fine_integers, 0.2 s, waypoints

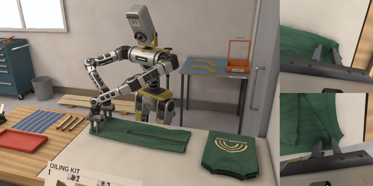R 363 -126 817, 0 0 -100, 37 -93 0, 30. L 536 -59 818, 24 10 -97, 36 -93 -1, 30. Base. Camera 1342 1197 1729, -65 -65 -40, -69 72 -4
36330,-12599,81673,-30826,-5858,14,3022,53563,-5934,81770,-30063,-5664,-3952,3026,0,0,0

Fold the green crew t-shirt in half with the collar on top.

36376,-12652,81467,-30837,-5832,41,2845,53554,-5971,81483,-30103,-5669,-3948,2932,-1,3,5
